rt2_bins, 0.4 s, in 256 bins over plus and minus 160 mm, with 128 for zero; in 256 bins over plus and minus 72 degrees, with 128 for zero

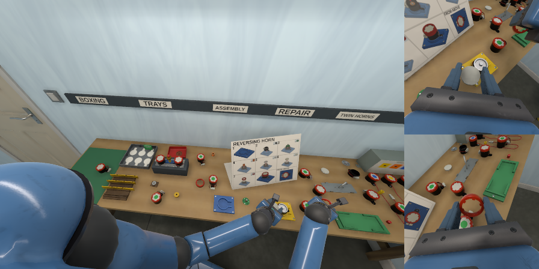R 569 -437 934, 61 -54 -58, -66 -75 0, 52. L 493 -217 911, 68 -44 -59, -54 -84 0, 45. Base. Head 20 44. Camera 108 27 1673, 67 25 -70, 34 -94 0

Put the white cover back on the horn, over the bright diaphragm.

0 128 128 128 128 128 128 137 133 118 126 128 128 128 145 128 128 128 128 128
